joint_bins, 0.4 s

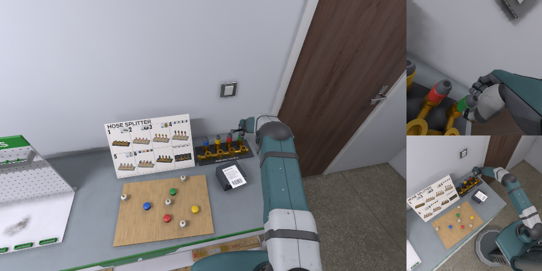R joints 6 73 60 5 0, 809 -64 107, 9 -1 -100, 99 -10 9, 37, tips 15 21 124, 24 72 125, 7 73 125. Torso joints 835. Base. Camera 21 172 928, 69 -1 -73, -2 -100 0

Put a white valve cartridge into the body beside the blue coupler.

128 106 141 137 128 98 128 128 128 128 128 128 128 128 128 128 128 128 128
